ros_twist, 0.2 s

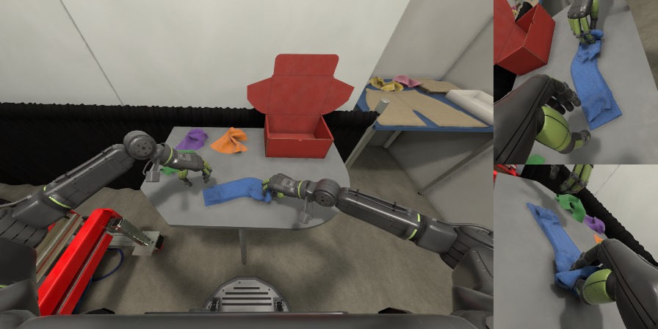R 443 -84 804, 21 31 -93, 50 78 38, 0, tips 10 51 119, 22 58 126, 4 63 127, -13 54 122, -28 55 110. L 452 176 879, 0 0 -100, -37 93 0, 40, tips 15 -19 124, 21 -75 125, 4 -74 125, -13 -75 122, -28 -77 109. Base. Head 0 48. Camera 101 0 1360, 67 0 -74, 0 -100 0

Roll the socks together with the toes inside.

right_twist: {linear: {x: 0.000, y: 0.000, z: 0.000}, angular: {x: 0.02, y: 0.00, z: 0.00}}
right_gripper: {position: 0.000}
right_thumb: {thumb_x: 0.000, thumb_y: 0.000, thumb_z: 0.000}
right_index: {index_x: 0.000, index_y: 0.000, index_z: 0.000}
right_middle: {middle_x: 0.000, middle_y: 0.000, middle_z: 0.000}
right_ring: {ring_x: 0.000, ring_y: 0.000, ring_z: 0.000}
right_little: {little_x: 0.000, little_y: 0.000, little_z: 0.000}
left_twist: {linear: {x: 0.000, y: 0.000, z: 0.000}, angular: {x: 0.00, y: 0.00, z: 0.00}}
left_gripper: {position: 0.040}
left_thumb: {thumb_x: 0.000, thumb_y: 0.000, thumb_z: 0.000}
left_index: {index_x: 0.000, index_y: 0.000, index_z: 0.000}
left_middle: {middle_x: 0.000, middle_y: 0.000, middle_z: 0.000}
left_ring: {ring_x: 0.000, ring_y: 0.000, ring_z: 0.000}
left_little: {little_x: 0.000, little_y: 0.000, little_z: 0.000}
cmd_vel: {linear: {x: 0.000, y: 0.000}, angular: {z: 0.00}}
head: {pan: 0.00, tilt: 0.00}
